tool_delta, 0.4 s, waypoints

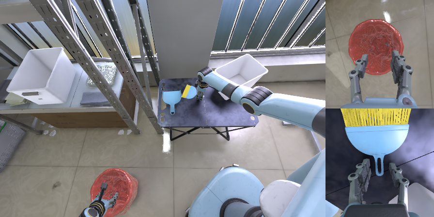R 174 905 576, 1 100 5, 41 -5 91, 46. L -361 878 -22, -8 94 34, 95 17 -26, 55. Camera 1287, -8 88 47, 100 9 0

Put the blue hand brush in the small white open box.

R500499501500500500454
